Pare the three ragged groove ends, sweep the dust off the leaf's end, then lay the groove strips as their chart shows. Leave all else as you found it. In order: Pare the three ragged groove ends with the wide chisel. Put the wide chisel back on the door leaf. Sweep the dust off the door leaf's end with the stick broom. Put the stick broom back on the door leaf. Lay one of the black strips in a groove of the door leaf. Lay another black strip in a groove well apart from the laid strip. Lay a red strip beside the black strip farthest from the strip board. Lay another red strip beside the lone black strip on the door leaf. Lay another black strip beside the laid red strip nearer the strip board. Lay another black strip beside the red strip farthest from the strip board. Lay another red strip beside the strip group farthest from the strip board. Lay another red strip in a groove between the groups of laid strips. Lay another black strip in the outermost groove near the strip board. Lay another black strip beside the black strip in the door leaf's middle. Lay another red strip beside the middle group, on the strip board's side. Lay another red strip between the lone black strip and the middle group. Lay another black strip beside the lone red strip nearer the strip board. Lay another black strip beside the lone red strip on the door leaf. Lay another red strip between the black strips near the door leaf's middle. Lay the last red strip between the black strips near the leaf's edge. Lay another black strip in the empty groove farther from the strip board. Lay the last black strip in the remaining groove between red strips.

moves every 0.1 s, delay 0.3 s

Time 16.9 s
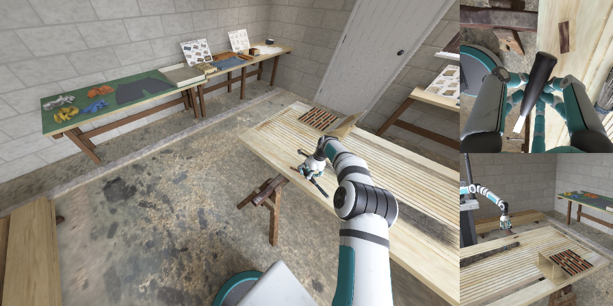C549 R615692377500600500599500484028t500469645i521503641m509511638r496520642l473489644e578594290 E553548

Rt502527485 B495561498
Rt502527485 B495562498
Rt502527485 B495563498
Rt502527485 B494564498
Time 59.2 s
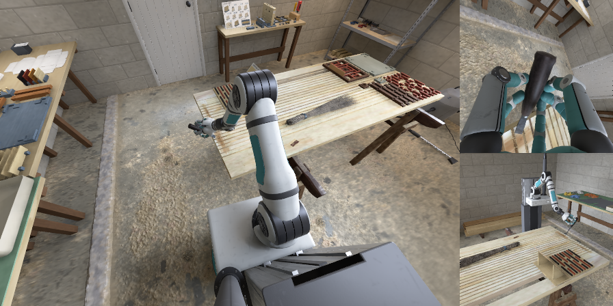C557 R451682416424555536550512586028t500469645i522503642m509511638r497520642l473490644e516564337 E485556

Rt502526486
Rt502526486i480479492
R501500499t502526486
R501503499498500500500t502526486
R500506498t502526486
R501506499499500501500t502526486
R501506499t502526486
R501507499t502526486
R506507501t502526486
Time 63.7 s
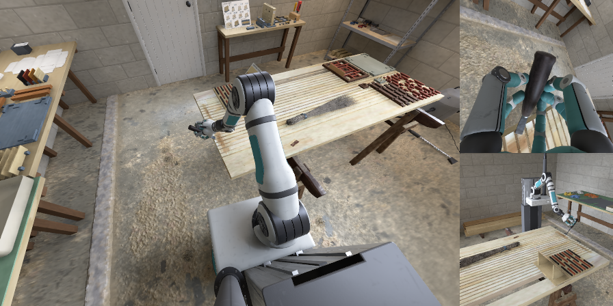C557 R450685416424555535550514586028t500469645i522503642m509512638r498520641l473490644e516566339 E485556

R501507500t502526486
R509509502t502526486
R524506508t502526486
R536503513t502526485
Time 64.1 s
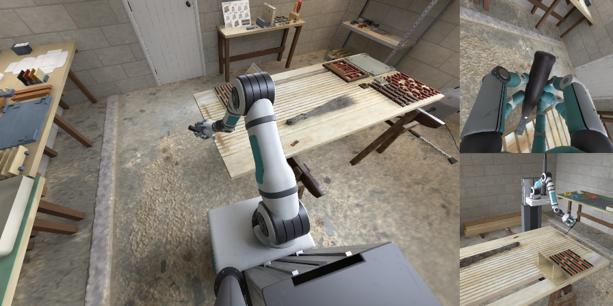C557 R450686416424555535550514586028t500469645i522502642m510511638r498520641l474490644e515566339 E485556

R540502515t502526485
R540502515t502526485
R540502515t502526485i478480490
R540501515t502526485
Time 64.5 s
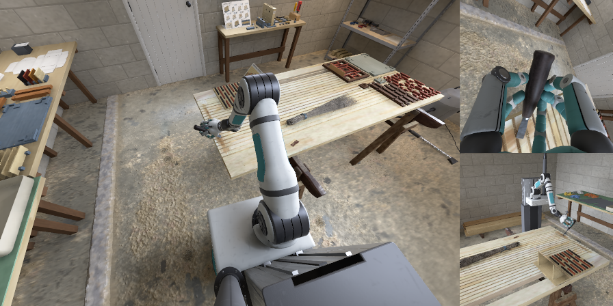C557 R460687420424555535549513586028t500468645i523502642m510511638r499520641l474491643e520568342 E485556

R540502514t502526485
R523499508t502526485
R488494494t502526485
R461492482t502526485
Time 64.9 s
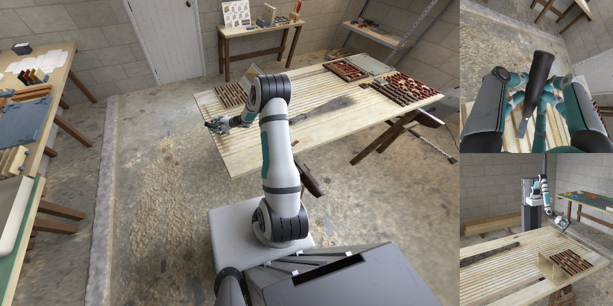C557 R477687427424555535550513586028t500468645i522502642m510511638r499520641l474491643e529570345 E485556

R450494477t502526485
R450497478t502526486
R451498479t502526486i479479491
R462502482t502526486
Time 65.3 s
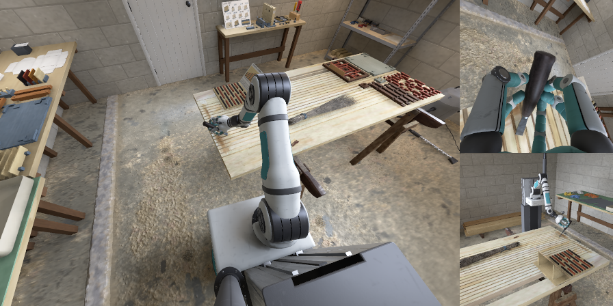C557 R469685423424555535550514586028t500469645i522502642m509511638r498520641l474491644e527568343 E485556

R481507490t502526486
R504508500t502526486
R524505509t502526485l523528479
R537503514t502526485
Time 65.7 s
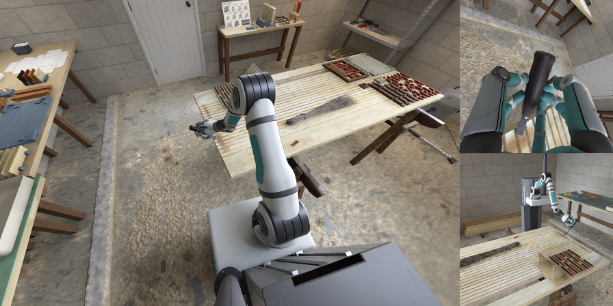C557 R451686416424555535550514586028t500469645i522502642m510511638r498520641l474491644e516566340 E485556

R541502515t502526486
R540502515t502526486i478480490
R540502515t502526486
R541502515t502526486
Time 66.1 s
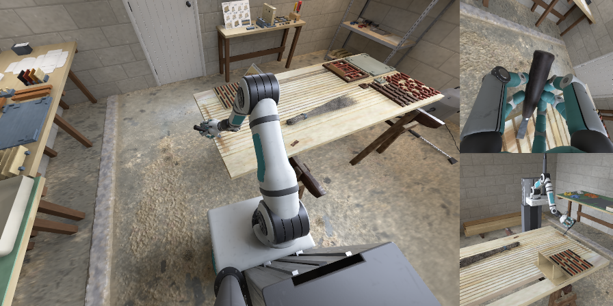C557 R460687420424555535550513586028t500468645i523502642m510511637r499520641l474491643e519568342 E485556

R541501515t502526486
R533499512t502526486
R516494505t502526486
R501488497t502526486
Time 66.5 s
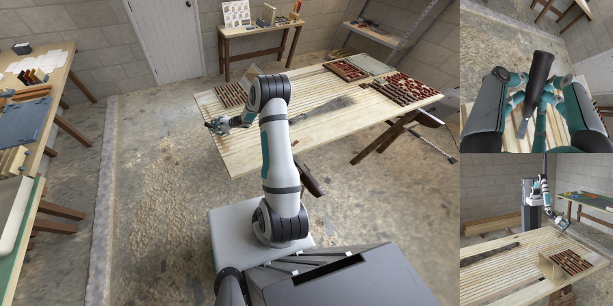C557 R476688427424555535550513586029t500468645i523501642m510511637r499520641l474491643e528570345 E485556

R492480489t502526486
R487478480t502526486
R482481470t502526486
R479485462t502526486
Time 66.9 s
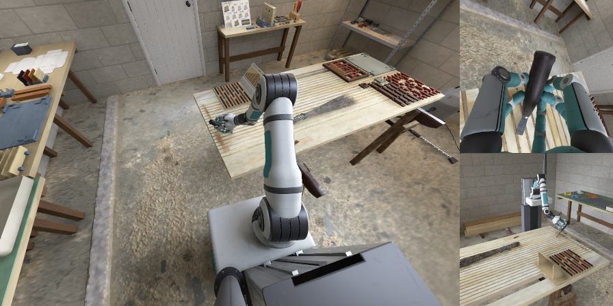C557 R481684428424555535550514586028t500469645i522502642m509511637r498520641l474491644e532569344 E485556

R477487459t502526486
R480489463t502526486
R486491473t502526486
R492494483t502526486
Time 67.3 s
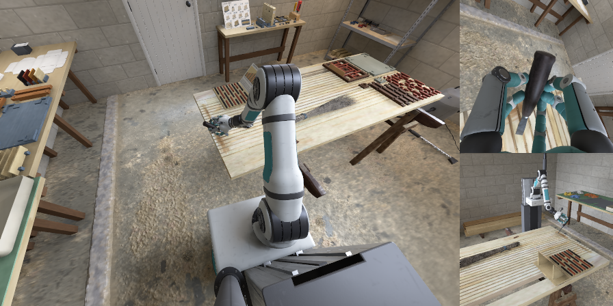C557 R473677414424555535550514586028t500469645i522502642m509511637r498520641l474491644e529559336 E485556

R497497492t502526486
Rt502526486i479479491
Rt502526486
Rt502526486
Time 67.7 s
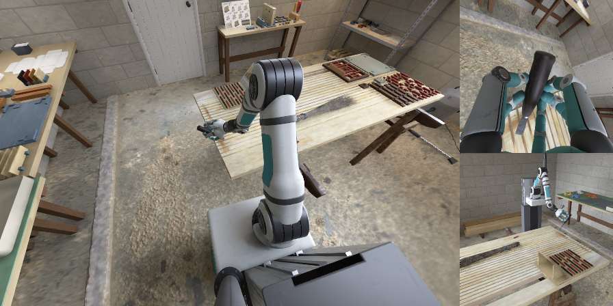C557 R467674404424555535550514586028t500469645i522502642m509511637r498520641l474491644e525553329 E485556

Rt502526486
Rt502526486
Rt502526486
Rt502526486
Rt502526486
Rt502526486
R500499499t502526486
R496498498499500498500t502526486
R491498497497499494500t502526486
R479497494496499490500t502526486
R468496491495499487500t502526486
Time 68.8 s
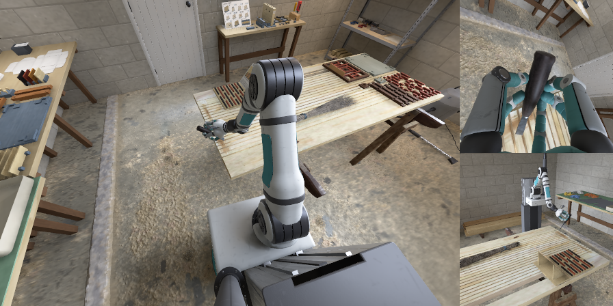C557 R466674404424555535550514586028t500469645i522502642m509511637r498520641l474491644e525553329 E485556

R462496489494499486500t502526485
R461496490494499486500t502526486
R464496491495499487500t502526486
R469495492495499488500t502526486
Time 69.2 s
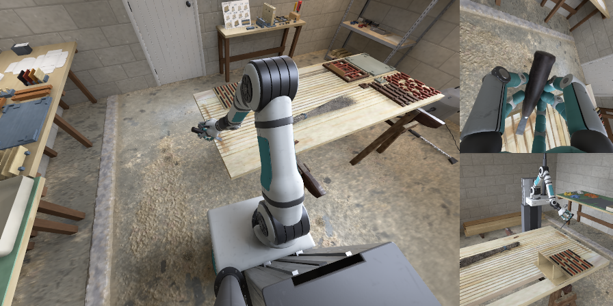C557 R458674402432567530550513586028t500469645i522502642m509511637r498520641l473491644e519550324 E485556

R473496493495499489500t502526486
R478497494496500490500t502526486
R485498495497500493500t502526486
R493498497498500495500t502526486
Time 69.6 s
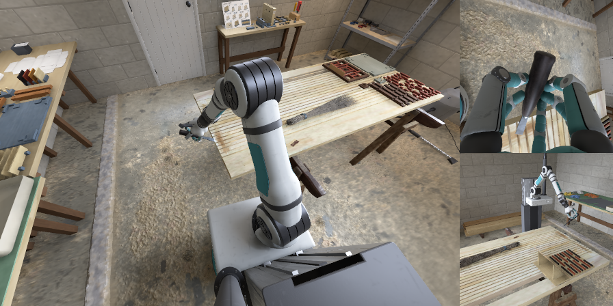C557 R442673398446581523551510586028t500469645i522502642m509512637r498520641l474491644e510550320 E485556

Rt502526486
R501498499t502526486
Rt502526486
Rt502526486
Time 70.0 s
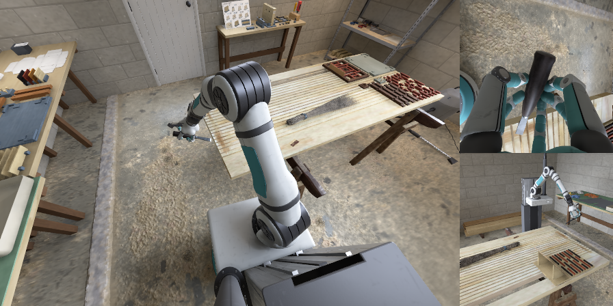C557 R435673396456588519552507585028t500469645i522502642m509512637r498520641l474491644e505551319 E485556

Rt502526486
Rt502526486 B497498500
Rt502526486 B490493500
Rt502526486 B481487501
Rt502526486 B472481501
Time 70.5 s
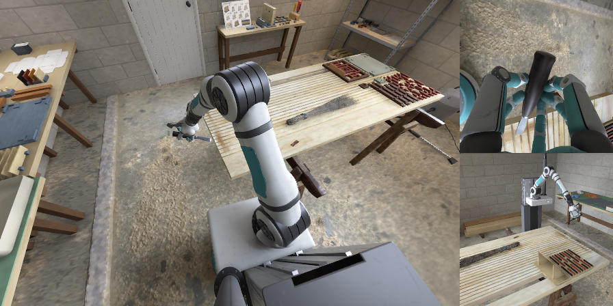C557 R435673396457588519552507585028t500469645i522502642m509512637r498520641l474491644e505551319 E485556

Rt502526486 B463475501
Rt502526486 B457470501
Rt502526486 B452466501
Rt502526486 B449464502
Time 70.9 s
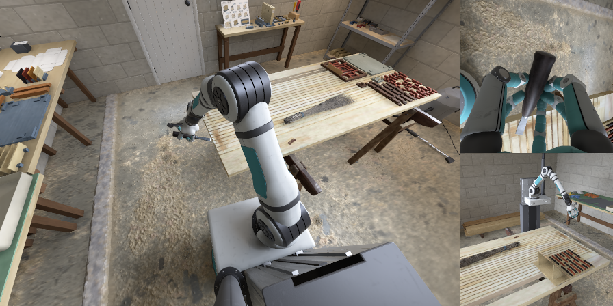C557 R435673396457588519552507585028t500469645i522502642m509512637r498520641l474491644e506551318 E485556

Rt502526486 B446463502
Rt502526486 B446463501
Rt502526486 B447463501
Rt502526486 B450465502
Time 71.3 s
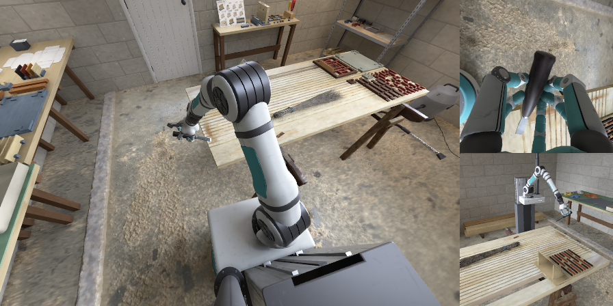C557 R435673396456588519552507585028t500469645i522502642m509512637r498520641l474491644e506551319 E485556

Rt502526486 B455468502
R500499500t502526486 B461473501
Rt502526486 B468478501
Rt502526486 B476483501
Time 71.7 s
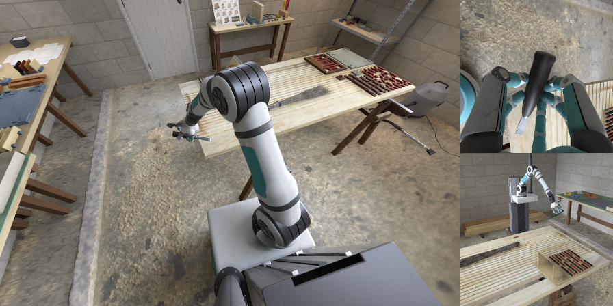C557 R435673397456588519552507585028t500469645i522502642m509512637r498520641l474491644e507552318 E485556

Rt502526486 B485489500
Rt502526486m488485486 B493495500
Rt502526486 B499497500
Rt502526486 B501493501
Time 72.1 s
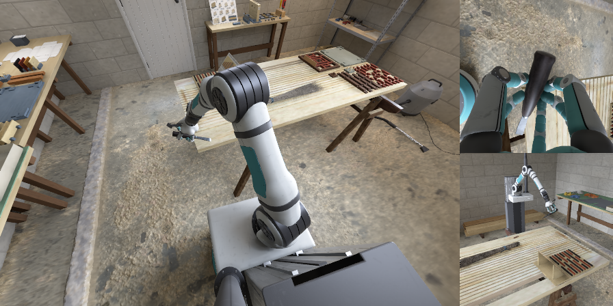C557 R434673397456588519552507585028t500469645i522502642m509512637r498520641l474491644e504552320 E485556

Rt502526486 B502487501
Rt502526486 B502481501
Rt502526486 B502476501
Rt502526486 B502471502
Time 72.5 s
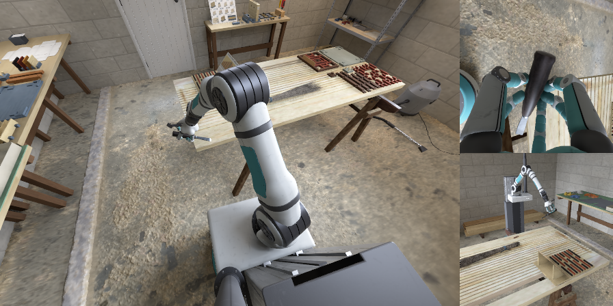C557 R435673397457588519552507585028t500469645i522502642m509511637r498520641l474491644e506552320 E485556

Rt502526486 B503466502
Rt502526486 B504461502
Rt502526486 B504456502
Rt502526486 B504452503
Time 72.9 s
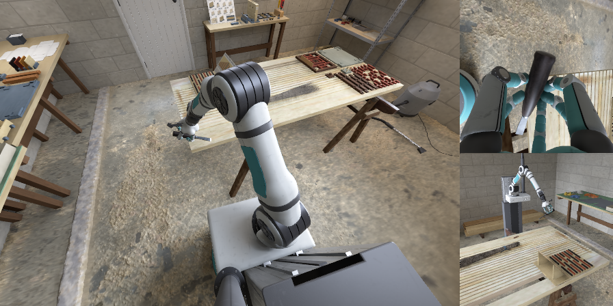C557 R435673397457588519552507585028t500469645i522502642m509511637r498520641l474491644e506551320 E485556

Rt502526486 B505448503
Rt502526486 B505445503
Rt502526486 B505441503
Rt502526486 B506438504
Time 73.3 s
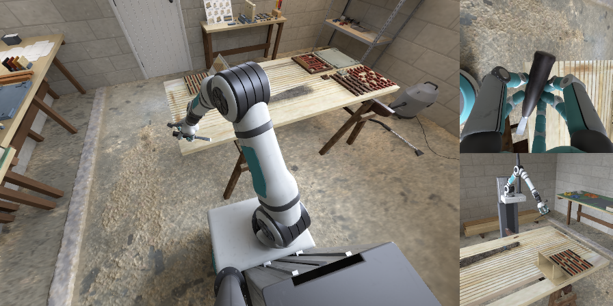C557 R435673397457588519552507585028t500469645i522502642m509511637r498520641l474491644e506552319 E485556

Rt502526486 B506435504
Rt502526486 B506432504
Rt502526486 B506430504
Rt502526486 B507429504
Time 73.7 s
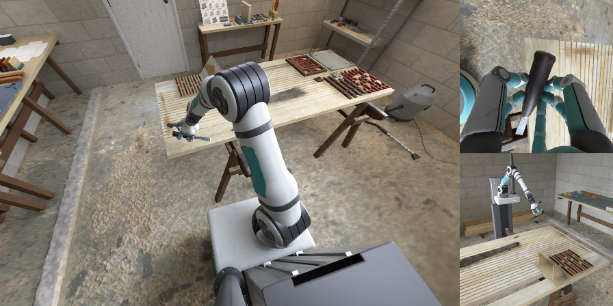C557 R435673397457588519552507585028t500469645i522502642m509511637r498520641l474491644e505552320 E485556

Rt502526486 B507428504
Rt502526486 B506427504
Rt502526486 B506426504
Rt502526486 B507426504
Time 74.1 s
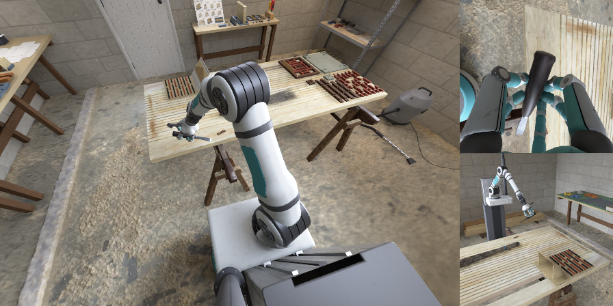C557 R435673397456588519552507585028t500469645i522502642m509511637r498520641l474491644e505552320 E485556

Rt502526486 B507427504
Rt502526486 B507427504
Rt502526486 B506428504
Rt502526486 B506430504
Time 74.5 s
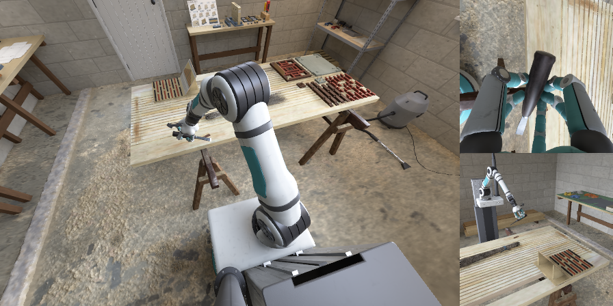C557 R435673397456588519552507585028t500469645i522502642m509511637r498520641l474491644e505552320 E485556

Rt502526486 B506432504
Rt502526486 B506435504
Rt502526486 B506438503
Rt502526486 B506440503
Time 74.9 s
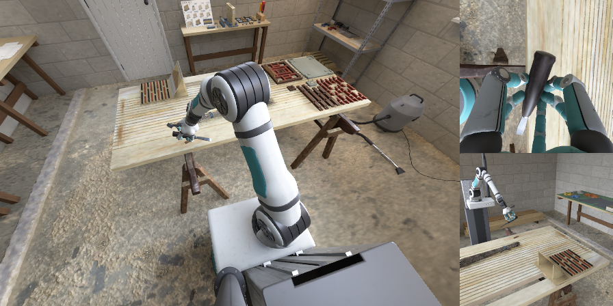C557 R435673396456588519552507585028t500469645i522502642m509511637r498520641l474491644e505552319 E485556

Rt502526486 B505443503
Rt502526486 B505447503
Rt502526486 B504452503
Rt502526486 B504456503
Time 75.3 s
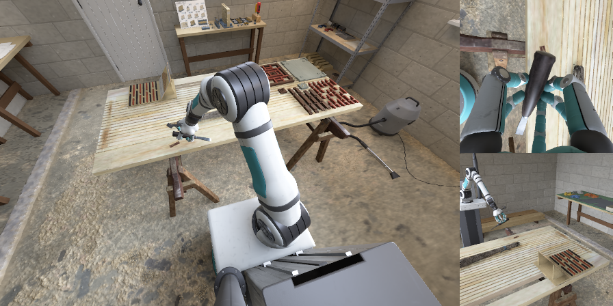C557 R434673396456588519552507585028t500469645i522502642m509511637r498520641l474491644e505552319 E485556

Rt502526486 B504460502
Rt502526486 B503465502
Rt502526486 B502470502
Rt502526486 B502475502
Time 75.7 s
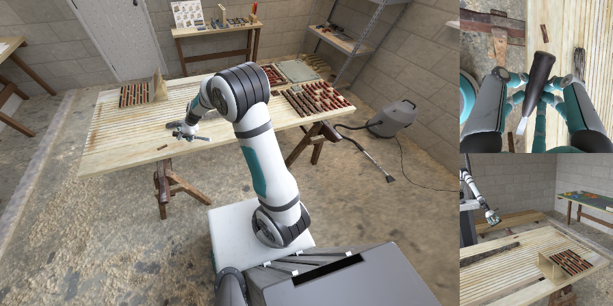C557 R434673396456588519552507585028t500469645i522502642m509511637r498520641l474491644e507552320 E485556

Rt502526486 B502480501
Rt502526486 B501486500
Rt502526486 B501491500
Rt502526486
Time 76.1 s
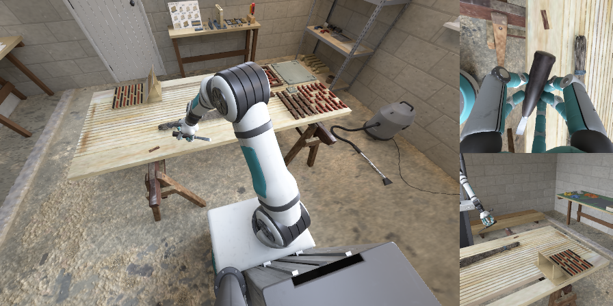C557 R434673396456588519552507585028t500469645i522502642m509511637r498520641l474491644e505552319 E485556

Rt502526486 B502499501
Rt502526486 B506499502
Rt502526486 B511497502
Rt502526486 B516496503
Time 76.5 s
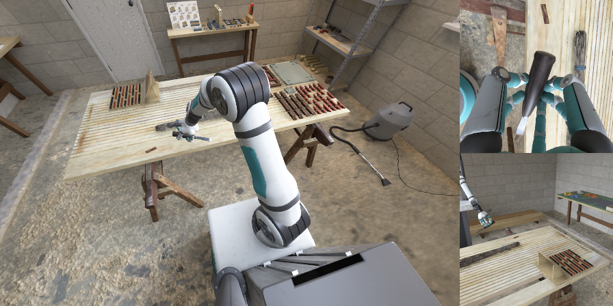C557 R434673396456588519552507585028t500469645i522502642m509511637r498520641l474491644e505552319 E485556

Rt502526486 B520495504
Rt502526486 B525494505
Rt502526486 B529492505
Rt502526486 B532491506
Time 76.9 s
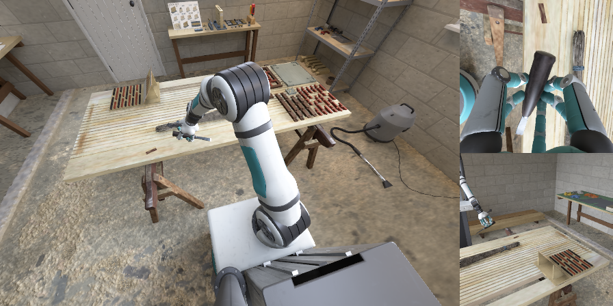C557 R435673397456588519552507585028t500469645i522502642m509511637r498520641l474491644e505552320 E485556

Rt502526486l524528479 B536491507
Rt502526486 B539490508
Rt502526486 B542489509
Rt502526486 B545488509
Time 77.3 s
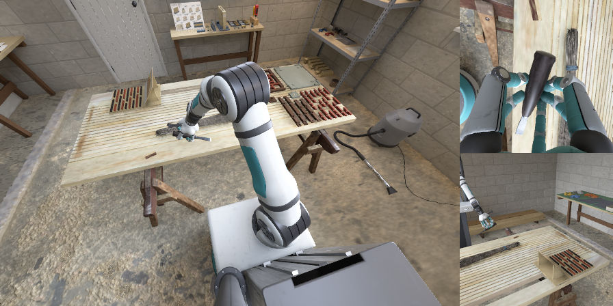C557 R435673397456588519552507585028t500469645i522502642m509511637r498520641l474491644e505552320 E485556

Rt502526486 B548488509
Rt502526486 B550487510
Rt502526486 B552487510
Rt502526486 B553486510
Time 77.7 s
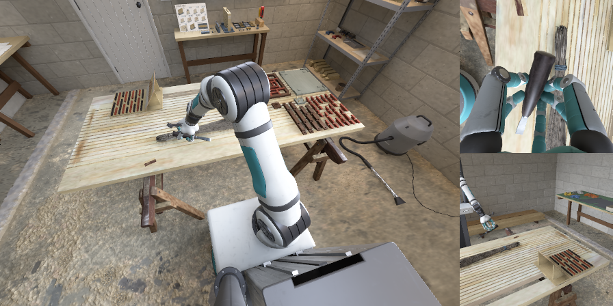C557 R435673397456588519552507585028t500469645i522502642m509511637r498520641l473491644e505552320 E485556

Rt502526486l524528478 B554486510
Rt502526486 B555486511
Rt502526486 B555486511
Rt502526486 B555486511
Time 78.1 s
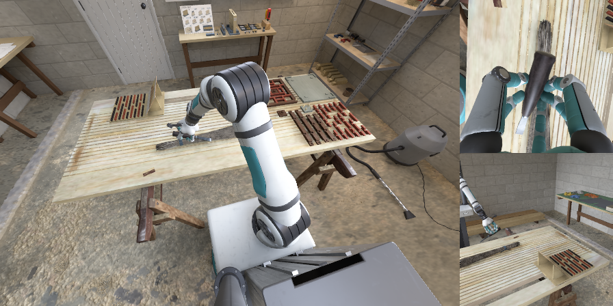C557 R435673397457588519552507585028t500469645i522502642m509511637r498520641l473491644e505552320 E485556

Rt502526486 B555486511
Rt502526486 B554487510
Rt502526486 B552487510
Rt502526486 B550487510
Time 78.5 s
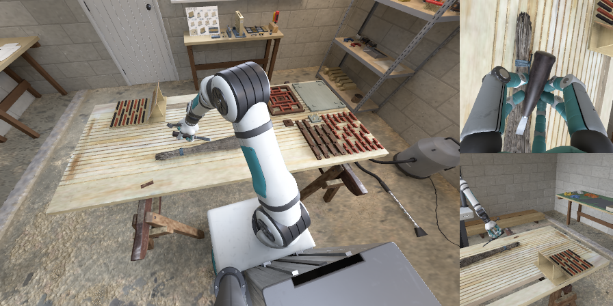C557 R435673397456588519552507585028t500469645i522502642m509511637r498520641l473491644e505552319 E485556

Rt502526486 B548487510
Rt502526486 B546488509
Rt502526486 B543489508
Rt502526486 B540490508
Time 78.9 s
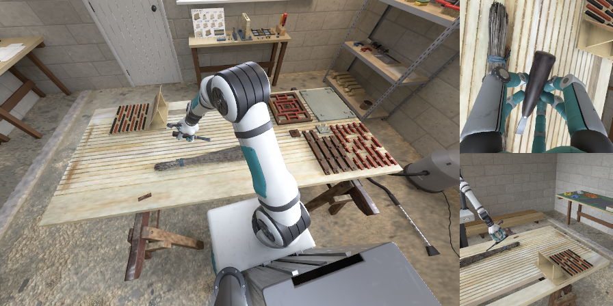C557 R435673396457588519552507585028t500469645i522502642m509511637r498520641l473491644e505552319 E485556

Rt502526486 B537491507
Rt502526486 B534491507
Rt502526486 B530492506
Rt502526486 B525493505
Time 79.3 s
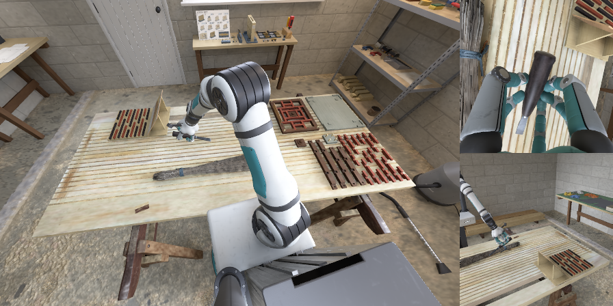C557 R435673396456588519552507585028t500469645i522502642m509511637r498520641l473491644e505552319 E485556

Rt502526486 B521494504
Rt502526486 B517496503
Rt502526486 B513497502
Rt502526486 B508498502
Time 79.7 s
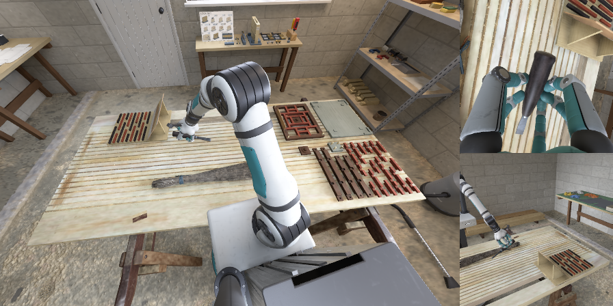C557 R435673396456588519552507585028t500469645i522502642m509511637r498520641l473491644e505551319 E485556

Rt502526486
Rt502526486
Rt502526486
Rt502526486
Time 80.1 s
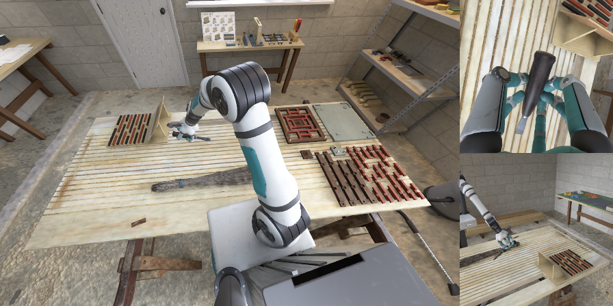C557 R435673396457588519552507585028t500469645i522502642m509511637r498520641l473491644e505551319 E485556

Rt502526486
Rt502526486
Rt502526486
Rt502526486
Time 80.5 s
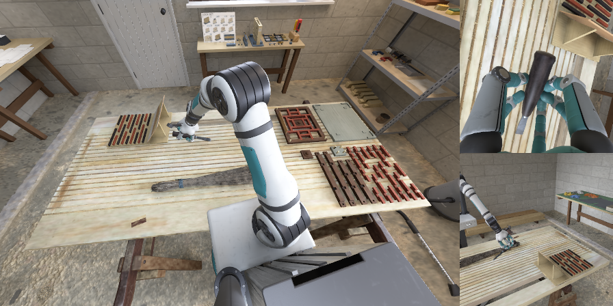C557 R435673397456588519552507585028t500469645i522502642m509511637r498520641l473491644e505552319 E485556

Rt502526486
Rt502526486
R501499499t502526486
R497502498499500498500t502526486
R492507495498500496500t502526486
R483515491496500491500t502526486
R474522488495499487500t502526486
R469527487494499485500t502526486
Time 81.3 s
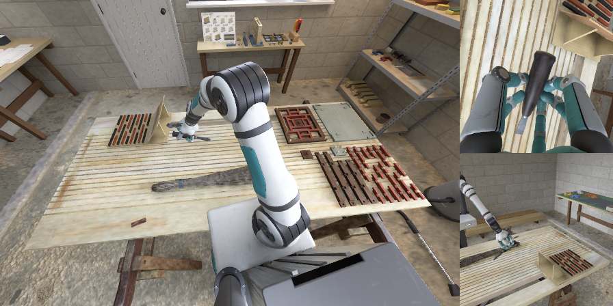C557 R434673396457588519552507585028t500469645i522502642m509511637r498520641l473491644e504552320 E485556

R468529486494500484500t502526486
R468530486494500484500t502526486
R469530486494500485500t502526486
R476531489495500488500t502526486
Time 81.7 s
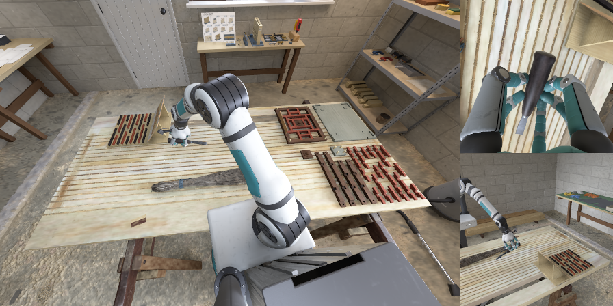C557 R424683392474596511552505585028t500469645i522502642m509511637r498520641l473491644e493561323 E485556

R483532492496500492500t502526486
R491531495498500496500t502526486
R498528498t502526486
R501521499t502526486
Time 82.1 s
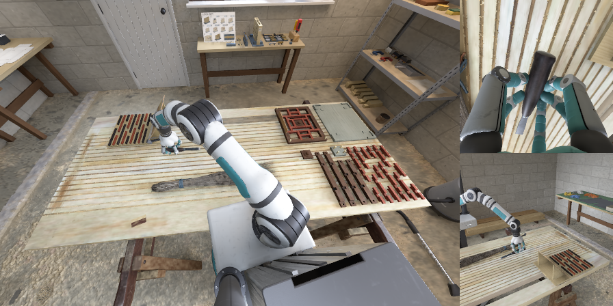C557 R412697386496600502553500585028t500469645i522502642m509511637r498520641l473491644e479581326 E485556

R501514499t502526486
R501507499t502526486
R501503499500500500500t501521489i483488493m490488489r492481494l522522483
Rt501508496i493494498m496495496r499495498l509509495
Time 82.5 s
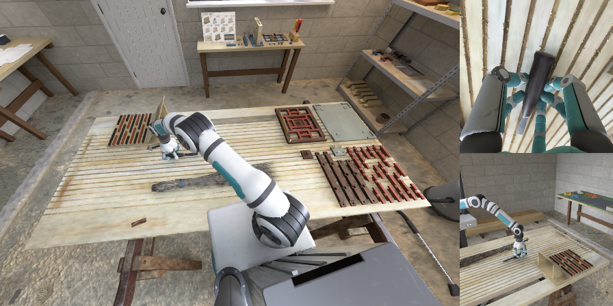C557 R409710385500600500553500585028t500469645i522502642m509511637r498520641l473491644e474592328 E485556

Rt500499500i500499500m500500501r500501500l500501500
R501499500i500499500m500501500r499500500l499500500
Rt500499500i500498500m500501500r498500500l499501500
Ri501498500m501501500r498500500l499501500
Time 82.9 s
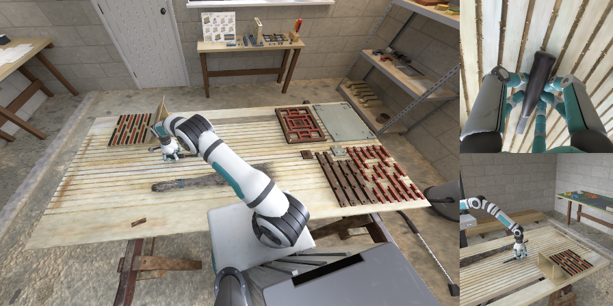C557 R409712385500600500553500585029t500468645i522503642m510512638r498521641l474490644e474594328 E485556

Rt500498499i503497500m502502500r497502500l498501499
Rt500493500i510493502m507510503r491507502l492500500
R501499499t500487501i520489503m512517506r481515504l486498501
Rt500486501i521483504m513520507r475517504l483496502
